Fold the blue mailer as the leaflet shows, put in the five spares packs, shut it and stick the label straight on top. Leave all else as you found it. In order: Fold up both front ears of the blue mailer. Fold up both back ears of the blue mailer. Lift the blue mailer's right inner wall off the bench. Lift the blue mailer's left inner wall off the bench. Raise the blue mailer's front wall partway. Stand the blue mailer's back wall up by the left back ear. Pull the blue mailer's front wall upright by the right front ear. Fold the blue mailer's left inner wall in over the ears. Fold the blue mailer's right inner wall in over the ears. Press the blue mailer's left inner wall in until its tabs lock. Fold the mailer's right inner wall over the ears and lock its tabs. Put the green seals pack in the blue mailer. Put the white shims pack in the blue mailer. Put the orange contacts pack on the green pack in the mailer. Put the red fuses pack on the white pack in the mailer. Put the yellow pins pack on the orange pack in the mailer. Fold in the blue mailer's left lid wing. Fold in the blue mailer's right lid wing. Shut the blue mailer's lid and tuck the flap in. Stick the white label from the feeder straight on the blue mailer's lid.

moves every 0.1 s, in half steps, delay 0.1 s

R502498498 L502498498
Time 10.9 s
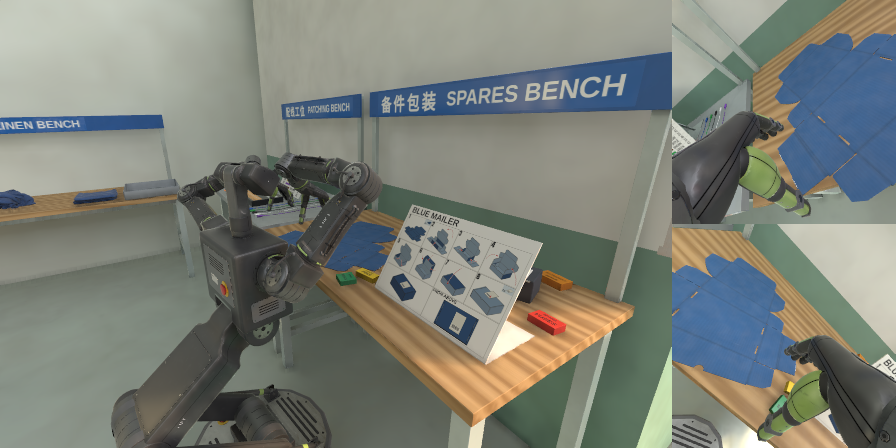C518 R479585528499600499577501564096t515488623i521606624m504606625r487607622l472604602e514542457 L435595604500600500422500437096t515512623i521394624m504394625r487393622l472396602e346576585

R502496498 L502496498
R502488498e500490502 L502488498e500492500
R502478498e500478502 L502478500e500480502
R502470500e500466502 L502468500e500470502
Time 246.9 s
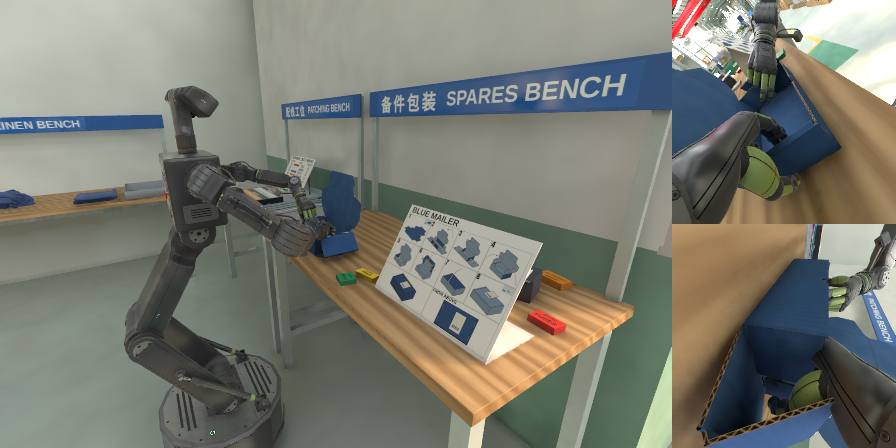C518 R495630575570560540453496588037t515521624i524573625m506573626r490540566l478539560e466579463 L460624627511599490454514587044t515481624i523421625m506422625r490461566l478461559e374563664

Rt500505500i500495500m500495500 Lr500499507
hold
Rt500505500i500495500m500494500
Rt500505500i500495500m500494500
Rt500504500i500495500m500494500
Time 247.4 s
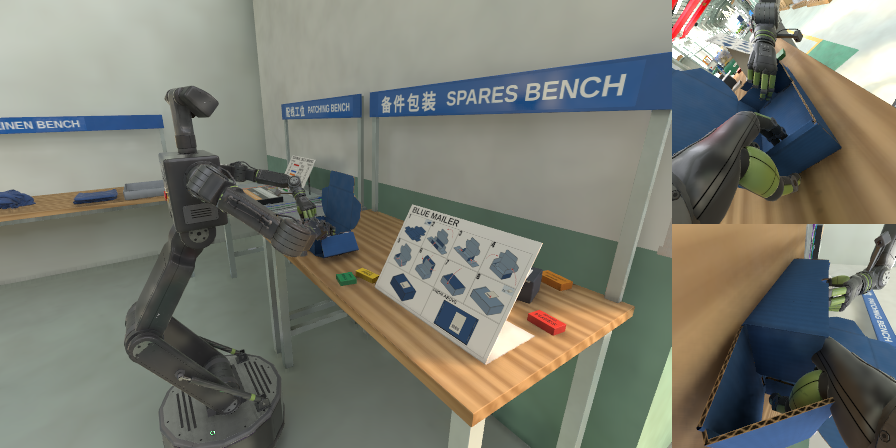C518 R495630575570560539453496588025t515527624i524567625m506566626r490540566l478539560e466579463 L460624627511599490454514587044t515481624i523421625m506422625r490461566l478461559e374563664

Rt500504500i500495500m500494500 Li501501500m499503500
Rt500504500i500495500m500494500
Rt500504500i500495500m500494500 Lr501499507
Rt500505500i500495500m500494500
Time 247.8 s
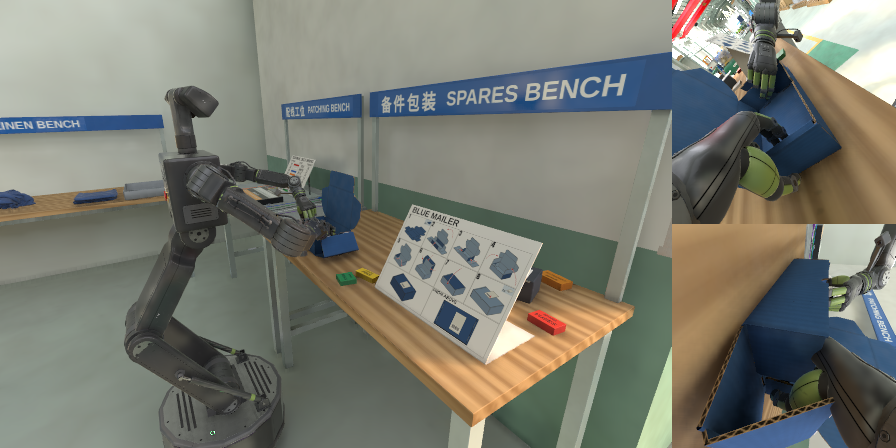C518 R495630575570560539453496588014t515531624i524562626m506560626r490540566l478539560e466579463 L460624627511599490454514587044t515481624i524421625m506422625r490461566l478461559e374563664

Rt500505500i500494500m500494500 Lr500498506
Rt500505500i500494500m500494500 Lm500504500
Rt500505500i500494500 Li499501500m501504500
Rt500503500i500495500m500499499
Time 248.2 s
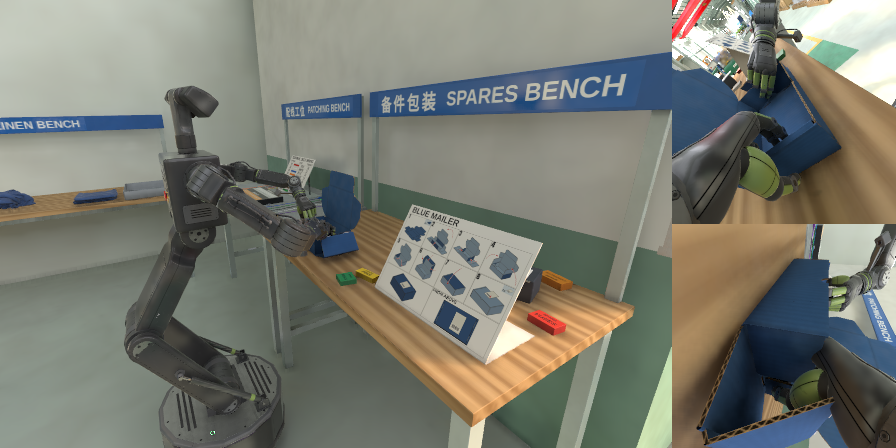C518 R495630575570560539453496588002t515536625i524554626m506553626r490540566l478539560e466579463 L460624627511599490454514588044t515481624i524421625m506422626r490460566l479461559e374563664

Rt501512495i498495497m500494496r500501498l501500499
Rt503524489i497490494m499488492r500500497l501500497 Lm500503499
Rt504532483i496486492m499483490 Lr500499505
Rt504530485r500500497l501500497
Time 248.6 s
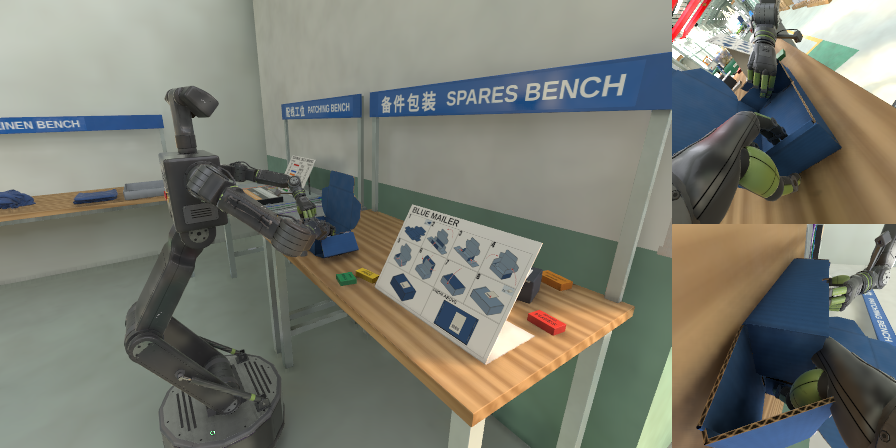C518 R495630575570560539453496588000t515539624i523552624m505553625r490540564l479539558e466579464 L460624627511599490454514587044t515481624i523421625m506422626r490460566l479461559e374564664

R504508500r500500497l501500497 Li500501500
Ri496487494r500500497
R502510500500500500500r500500497l500500498 Lr499500505
R502512498498500502500m500483490r500500497l500500498 Lm500503499
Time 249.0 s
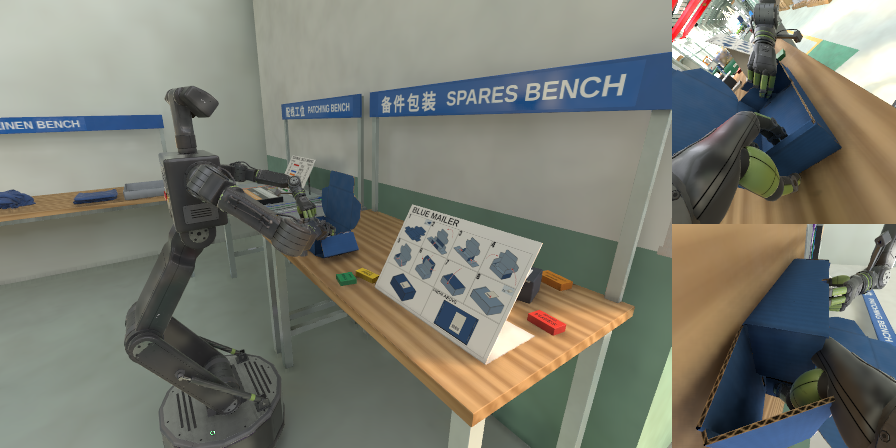C518 R495630575569561539453496588000t514540623i522552624m505553625r490540560l479539555e466579464 L460624627511599490454514588044t515481624i524421625m506422625r490460566l478461559e374564664

R502512498496500504500
R500514498496502504500i499486493r500501498l500501498 Lm500503499
R500514498497502506500
R500516498497500506500
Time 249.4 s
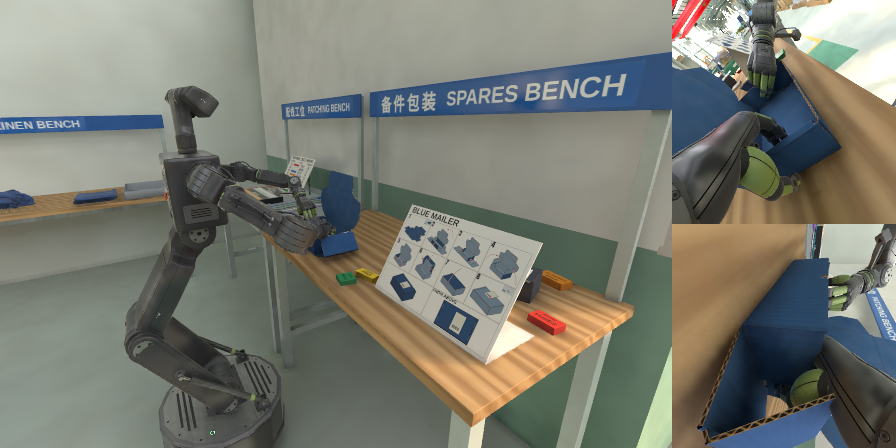C518 R495630575567564538453496588000t514540623i523551624m505552625r491540558l479540553e467577464 L460624627511599490454514588043t515481624i523422625m506424625r490460566l478461559e374563664

R500514496496500504500i496488494r499501499l500501499 Li500503500m500499500
R500514496496500504500 Li500504500m500500501
R498516498496500506500 Lm500501501r501500504
R498516498497500506500m499484491r500501499l500501499
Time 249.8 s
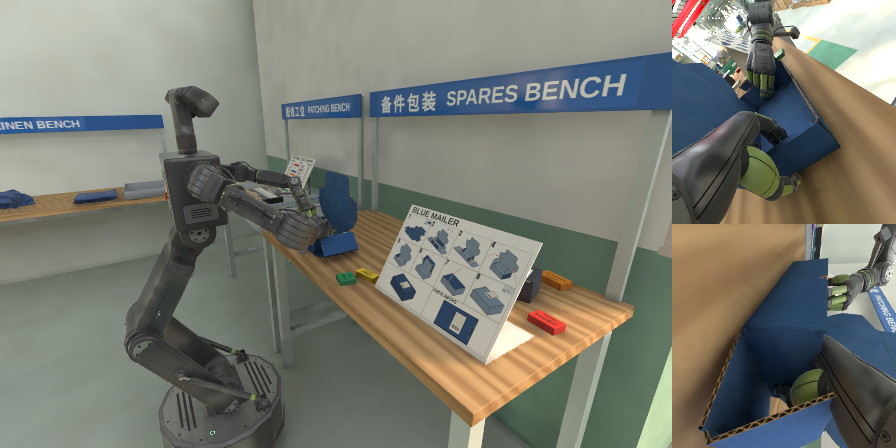C518 R495631574564567537453496588000t514540624i524551624m505552624r490541557l478541552e469575465 L459624627511599490454514588040t515481624i523425625m506425625r490460566l478461559e374564664

R500514496498502504500
R500514496
hold
Lr500500504
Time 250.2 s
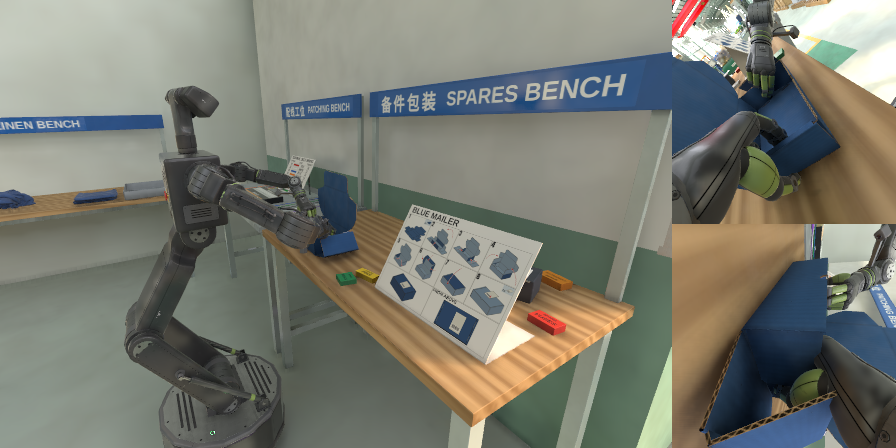C518 R495632574564568536454496589000t514540624i524551624m507552624r490542556l478542551e469575466 L460625627510599490454514588040t515480624i523426625m506426625r490460566l478461559e374564664

Lr500500503
R502514498
R504516498
R504518498
R506520499
Lr499500503
hold
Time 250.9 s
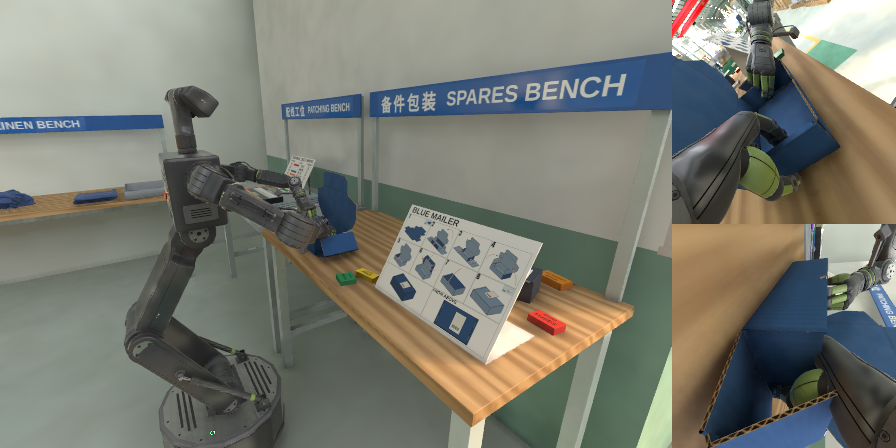C518 R495632575564568537454496588000t515540624i524551624m507552624r490542556l478542551e469574466 L460625627510599490454513588040t515480624i523426625m506426625r490460566l478461559e375564664

hold
R506516499500500498500t503516494i498494498m498492497r500501500
R504512496500500496500t501500500i500499500m500499500r500500499
Rt500498500i500502500m500502500r500499500
R506512499t500496500i500504500m501504500r500499500
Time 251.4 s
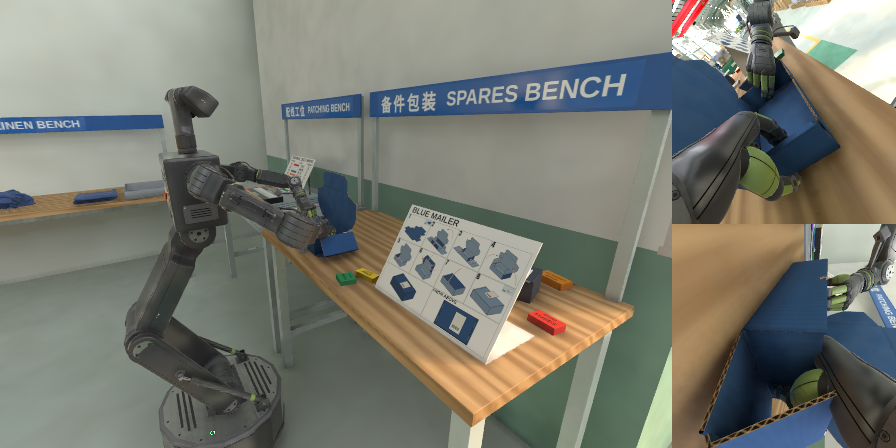C518 R495632574564568537453496588000t515539624i524552625m506552625r490542556l478542551e469575466 L460625627510599490454514588040t515480624i523426625m506426625r490460566l478461559e375564664

R508512501t500494500i500509501m500509500r500499502l500499501 Lr501501503
R508510503502500496500t500494500i500508500m500508500r500501504l501497503
Rt501494500i500505500r500499505l500499504
R506510501i500502500l500499503
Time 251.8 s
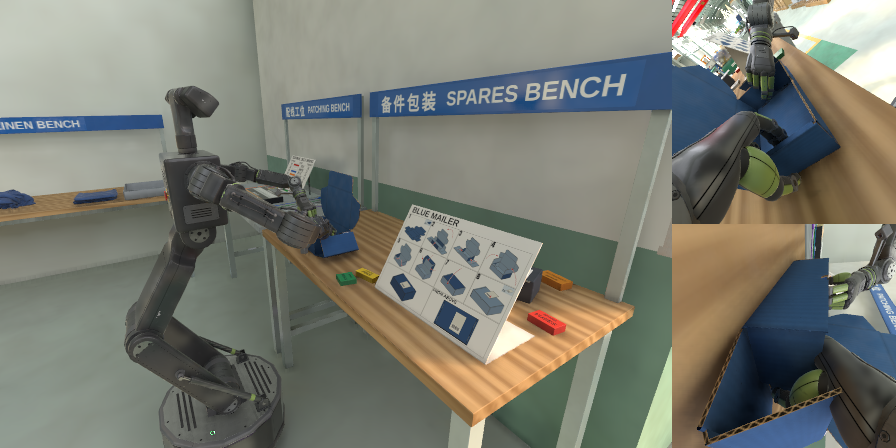C518 R495632575564567537454496588014t514532624i524560625m507561625r490541559l478540553e469575466 L460625627510599490454513588040t515480624i523426625m506426625r490460565l478461559e375564664

Rr500499506l500499506 Lr500500504
Rm499500501r500500506
Rt500499501r500500506
Rt500500501
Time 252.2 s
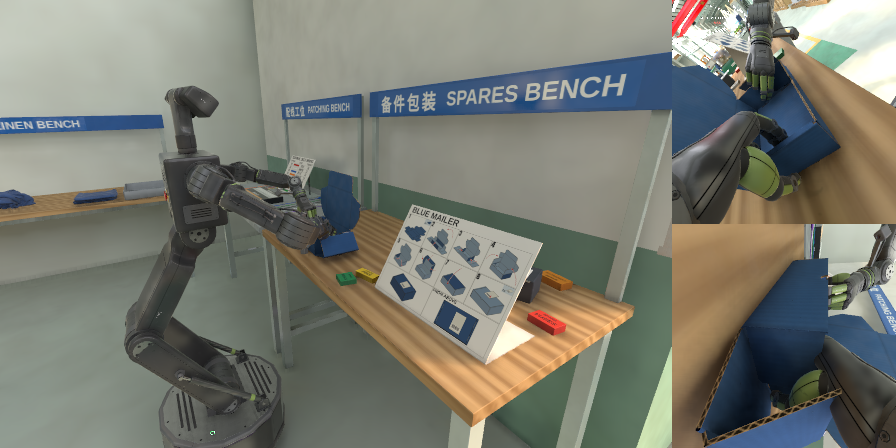C518 R495631575564567537453496588017t515529624i524561625m506562625r490540563l478539559e469575466 L460625627510599490454513588040t515480624i523426625m506426625r490460566l478461559e375564664

Rr500500505
Rt500505500i500496500m500494500
Rt500506500r500500503
Rt500506499i500495500m500494499
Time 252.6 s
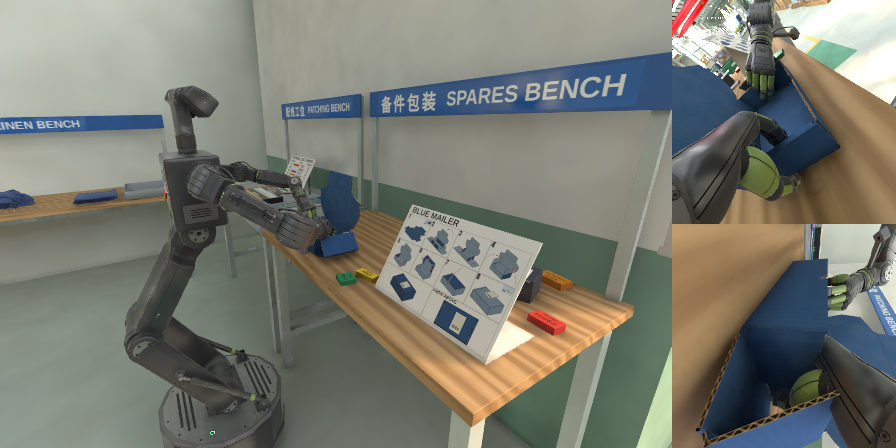C518 R495631575565566538453496588013t515531625i524559625m506559626r490540564l478539559e469575466 L460625627510599490454513588040t515480624i523426625m506426625r490460566l478461559e375564664

Rt500506499i499495500m500494499r500500502
Rt500505500i499495500m500495500
Rt500502500i500495500m500496500
Rt500505498i500498499m500498499
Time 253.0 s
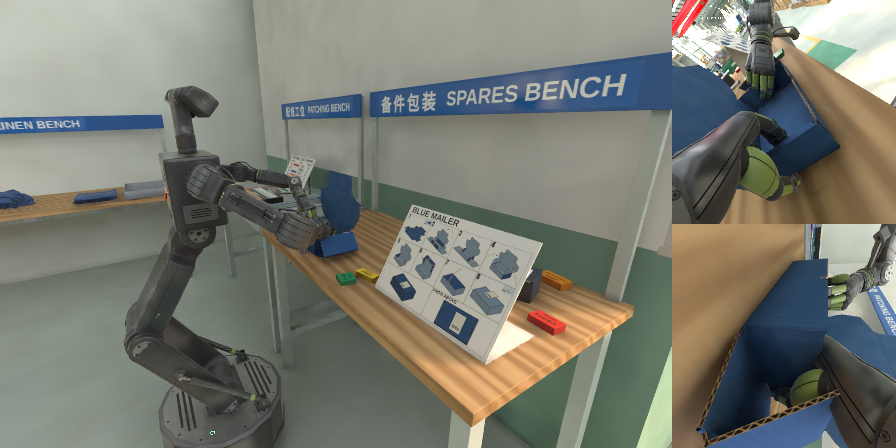C518 R495631575565566538453496588002t515536625i523554625m506553626r490540564l478539559e469575466 L460625627510599490454513588040t515480624i523426625m506426625r490460566l478461559e375564664

Rt502518492i498493496m499493495r500501500l501501498 Lr499500504
Rt503529486i497489494m499488492r500501498
Rt504530485i497488494m499487492r500500497l501501497
Rt504530485m499486492r500500497
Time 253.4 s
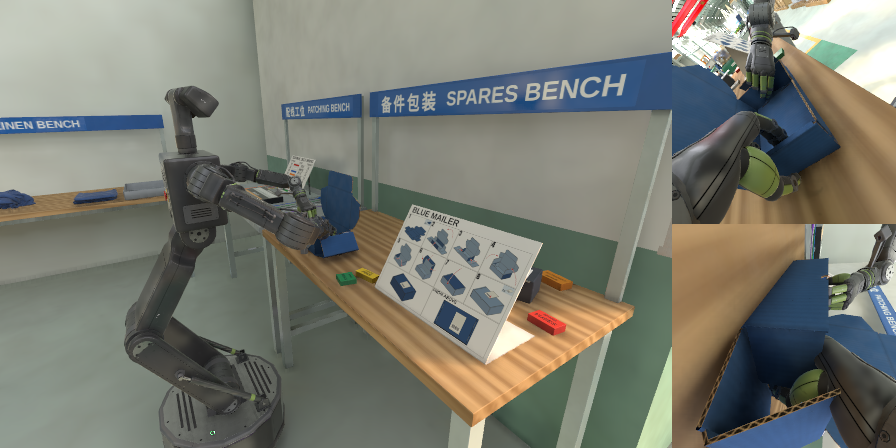C518 R495632575565567537453496588000t515539623i523550624m507552624r490541562l479540557e469575466 L460625627510599490454513588040t515480624i523426625m506426625r489460566l478461559e375564664

Rl500500498
Ri497488495r500500497l500500498
Rt504529486r500501497l500500498 Lr501500503
hold
Ri496488494r499501498l500501498
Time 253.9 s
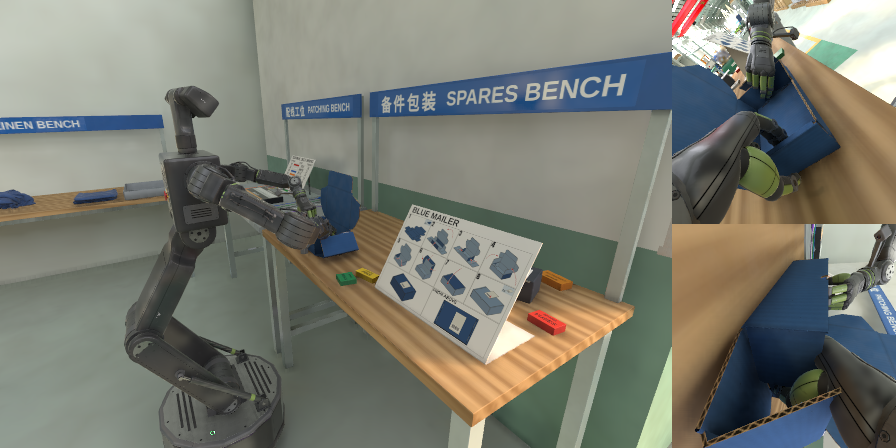C518 R495632575564567537453496588000t515539623i524550624m505552624r490542558l479540554e469575466 L460625627510599490454513588040t515480624i523426625m506426625r490460566l478461559e375564664

R504514498498502502500
R504516498496502504500
R504516498496500504500i498487494r500501499l500501498
R504516496496500504500
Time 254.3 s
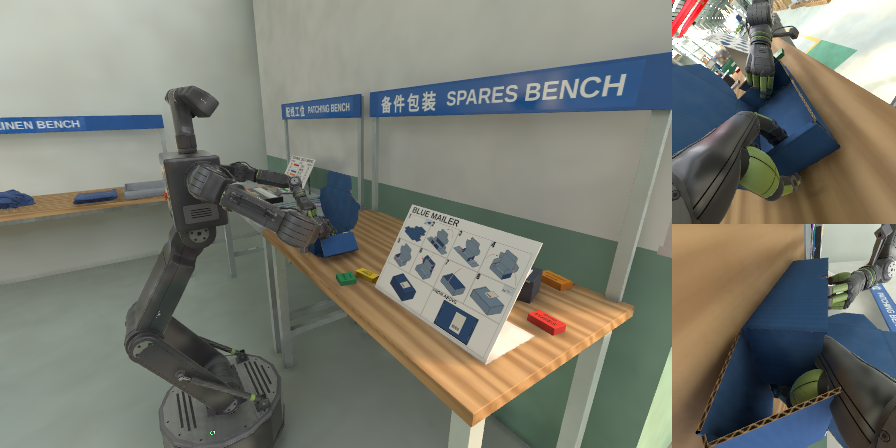C518 R495632575563569536454496589000t514539623i521551624m505552624r490542557l478541552e470574466 L460625627510599490454513588040t515480624i523426625m506426625r490460566l478461559e375564664

R502516496496500506500
hold
hold
R502514496498502502500
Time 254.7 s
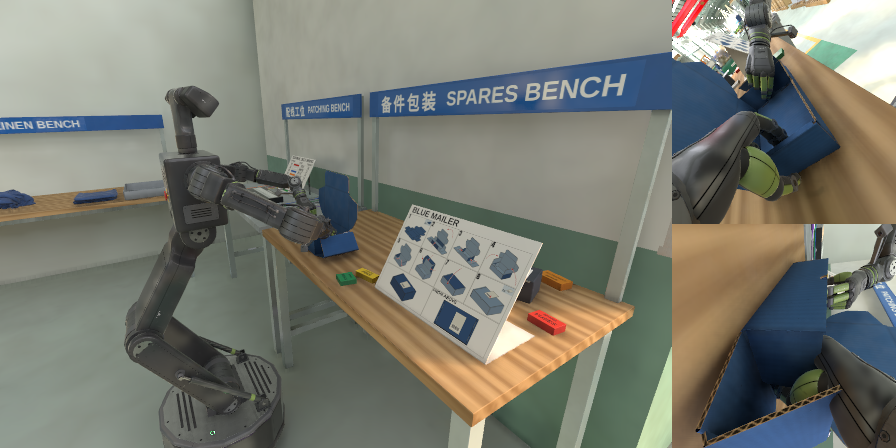C518 R495633575561571535453496588000t514539623i520551624m505552624r490543556l478542551e471572467 L460625627510599490454513588040t515480624i523426625m506426625r490460565l478461559e375564664

hold
Lr499500504
R504512498500500500500 Lt500495500i500505500m500505500r500500502
Lr500500501
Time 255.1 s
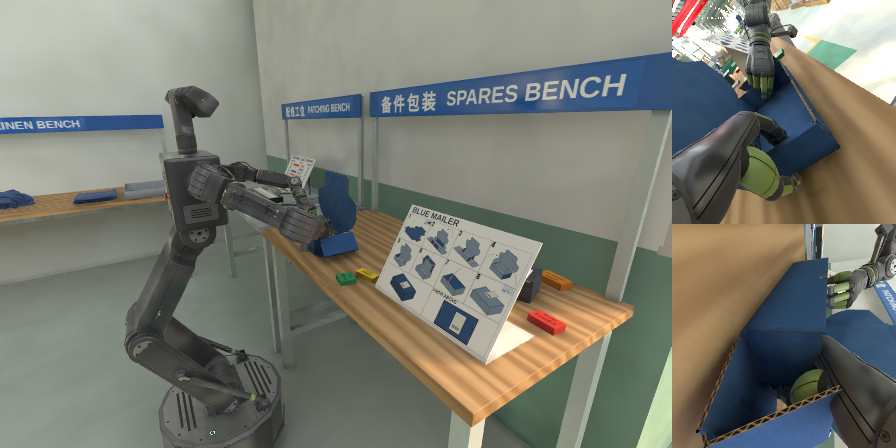C518 R495633575560572535454496589000t514539623i520551624m505552624r490543556l478542551e471572467 L460625627510599490454513588038t515480624i523427625m506426626r490460565l478461559e375564664

Li500505500m500505500
Lt500496500i500506500m500506500
Lt499496500i500506500m500506500
Li500506500m500501500
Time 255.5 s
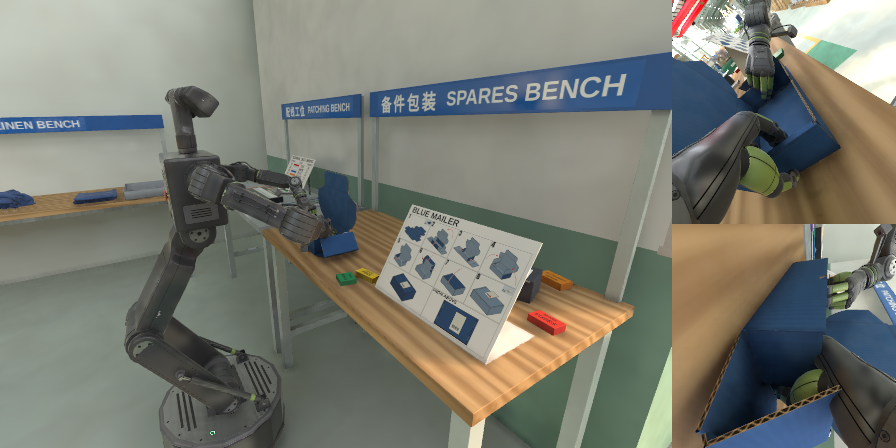C518 R495633575560572535454496589000t514539623i520551624m505552624r490543556l478542551e471572467 L460625627510599490454513588026t515474624i524433626m506432626r490460564l478461559e375564664

Lt500496500i500501499m500500499r500500502
Lt500496500
Lt500496500
Lt500496500
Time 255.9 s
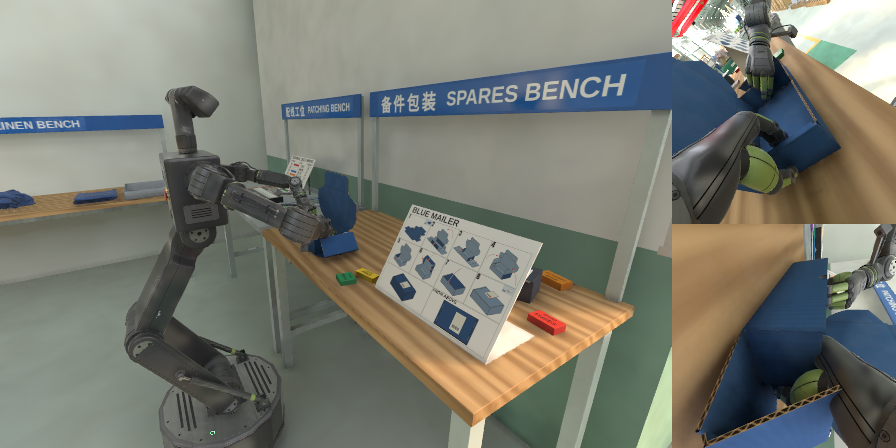C518 R495633575560572535454496589000t514539623i520551624m505552624r490543556l478542551e471572467 L460625627510599490454513588022t515469624i524432625m506432625r490459564l478461559e375564663

Lt500496500i499500500
Lt500496500i500499500
Lt500496500
Lt500496500
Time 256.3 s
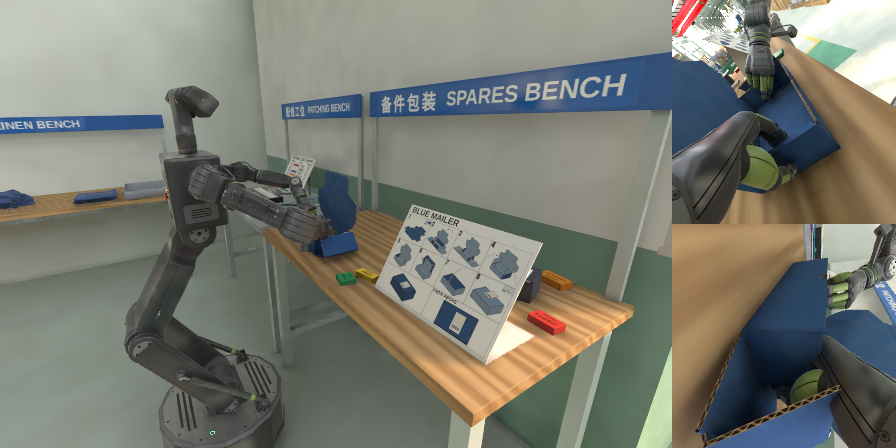C518 R495633575560572535454496588000t514539623i520551624m505552624r490543556l478542551e471572467 L460625627510599490454513588018t515465625i524431625m506432625r490459564l478461559e375564664

Lt500498500
Lt501489496i499506499m500506498r500501501l501500499
Lt502477490i498512497m499512496r500500499l501500497
Lt504469484i498516495m499516493r500499498
Lr500499498
Rt504528486i500486493 Lt504469485m499515494r500499498l501500498
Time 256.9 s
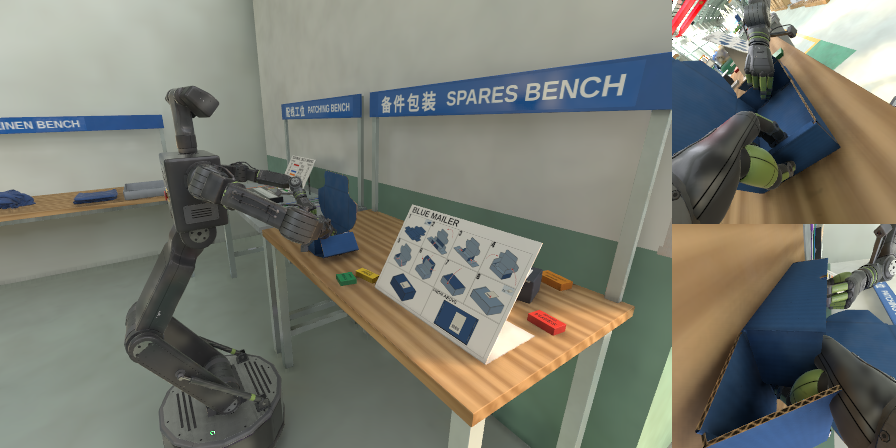C518 R495633575560572535454496588000t514539623i520551624m505552624r490543556l478542551e471572467 L460625627509599490454513588013t515462624i523434625m506434624r490457562l479461557e375564663

Lr500499498l501499498
Ri499487494 Lr500499498l500500498
Ri497491495 Ll500500498
hold
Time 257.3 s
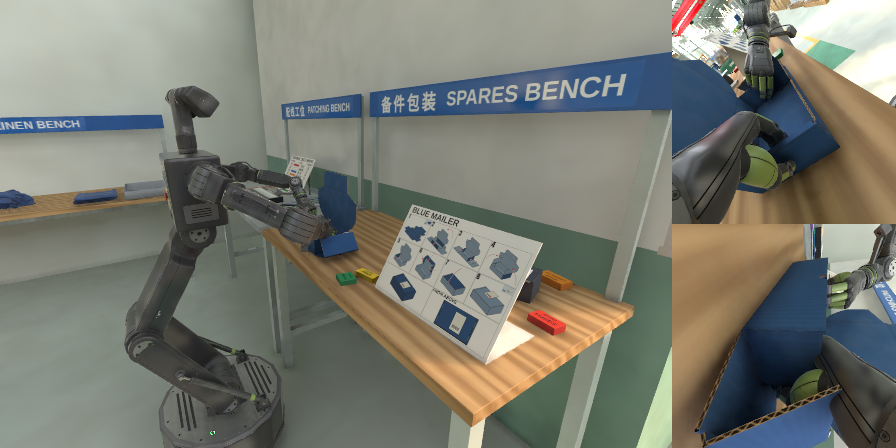C518 R495633575560572535454496589000t514539623i524550624m505552624r490543556l478542551e471572467 L460625627509599490454513588012t515462624i523435624m506435624r490454560l479461554e375564663

Lt504470485r500501499l500499498
hold
L496518506502500504500
L496516506
R502512496 L496516506501498506500l500499499e506496499
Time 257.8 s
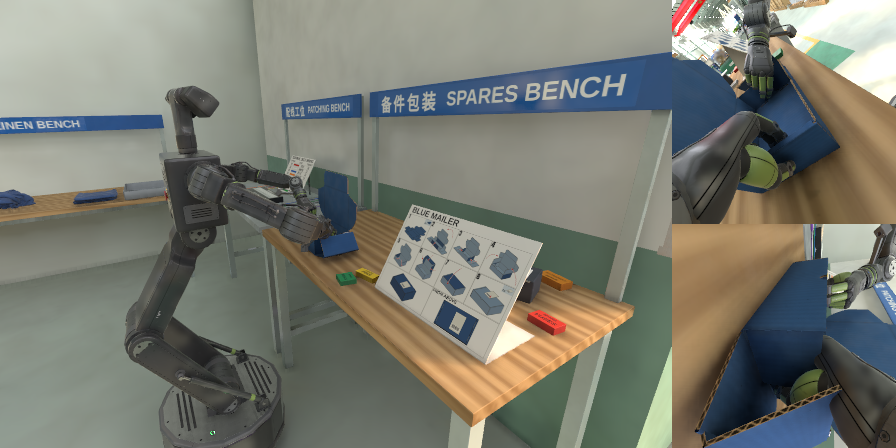C518 R495633575560572535454496589000t514539623i523551624m505552624r490543556l478542551e471572467 L460625627509599491455512588012t515462624i523435624m506435624r489454559l479460552e376563663

hold
L496514506502498504500
L494514505502498504500
L496514506502498504500
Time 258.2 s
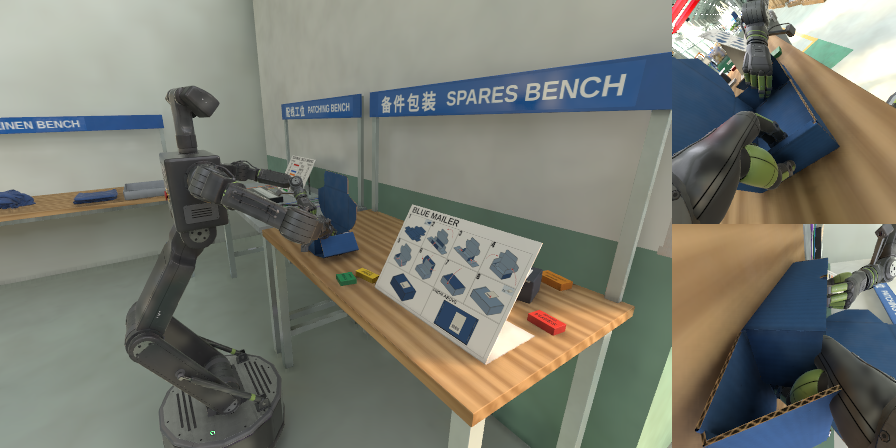C518 R495633575560572535454496589000t514539623i523551624m505552624r490543556l478542551e471572467 L460625627508599492454511588012t515462624i523435624m506435624r489454559l479459552e376562663

L496514506502498504500
hold
hold
Rt505528486i497489495 L494512505502498504500
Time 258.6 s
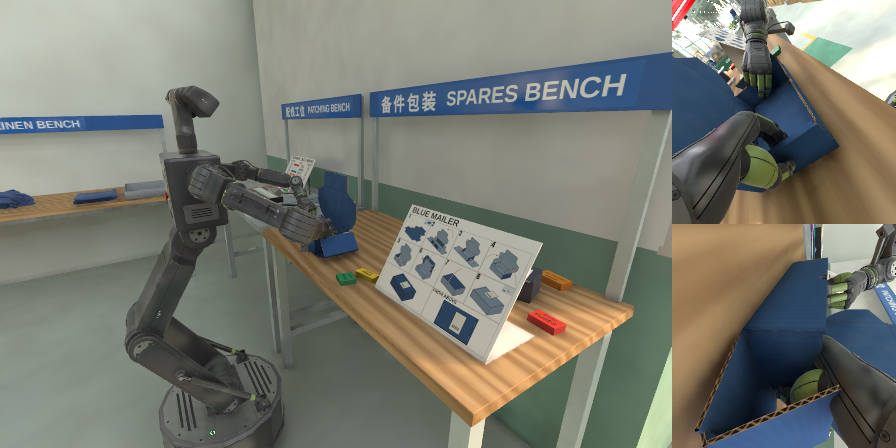C518 R495633575560572535454496589000t514539623i523551624m505552624r490543556l478542551e471572467 L460625627507599493454510588012t515462624i523435624m506435624r490454559l479459552e376562663

hold
L494510505502500504500
L493510507502500504500
L496510506502498504500
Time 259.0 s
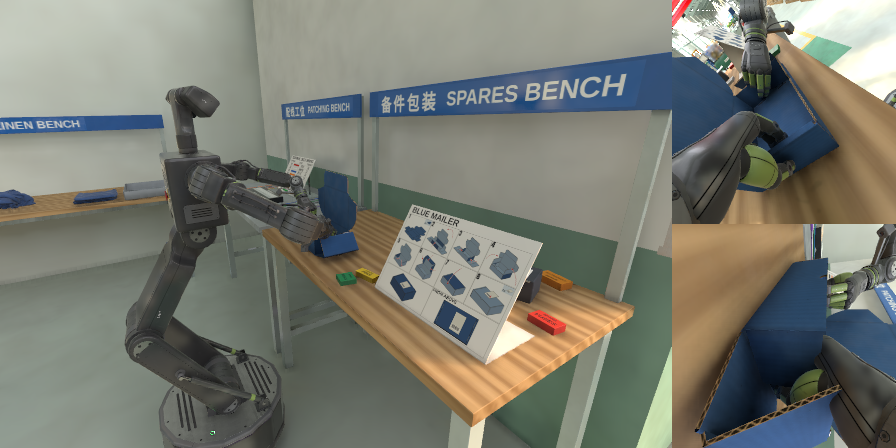C518 R495633575560572535454496588000t514539623i522551624m505552624r490543556l478542551e471572467 L460625627506600494454509589011t515461623i523435624m506435624r490454559l479459552e376561663

Lt503471486i498514496r500501499l500499499
hold
hold
L493510507
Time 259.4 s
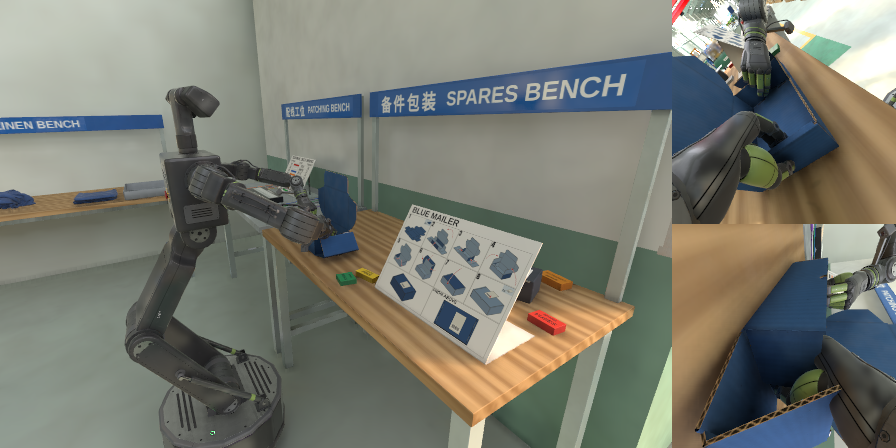C518 R495633575560572535454496588000t514539623i522551624m505552624r490543556l478542551e471572467 L460625627506600494454508588011t515461624i523435624m505435624r489454558l478458551e377561663

hold
hold
L496506506
L496504506
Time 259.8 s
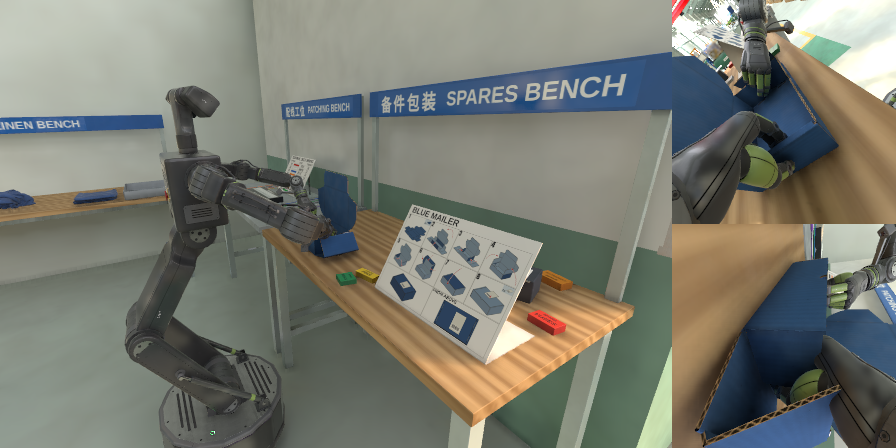C518 R495633575560572535454496588000t514539623i522551624m505552624r490543556l478542551e471572467 L460625627506600494454508588011t515461624i523435624m505435624r489454558l478458551e377561663

L496500506
L496498506
R502512496 L496496504
L496494504
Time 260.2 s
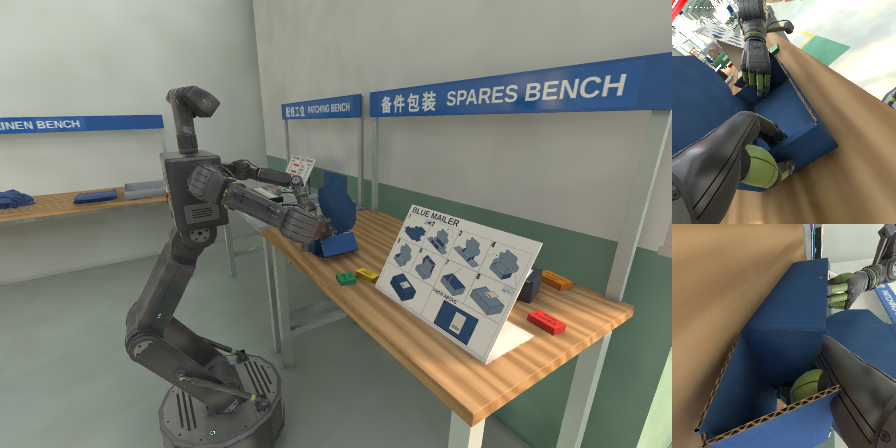C518 R495633575560572535454496588000t514539623i522551624m505552624r490543556l478542551e471572467 L459625627505600494454507588009t515461624i522436624m505436624r489455558l478458551e377561663

hold
Lt503470485i499513496m500513495r500501499
hold
hold
